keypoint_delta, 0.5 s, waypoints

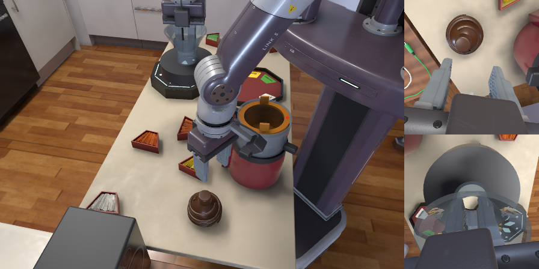R -40 374 656, 1 100 0, -100 1 9, 18. L 21 494 374, -1 100 0, 73 1 68, 52. Base. Camera 678, 0 72 69, 100 0 0

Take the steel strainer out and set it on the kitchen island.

R500499500504501500496501500 L576423564514499494492501506 B500500500
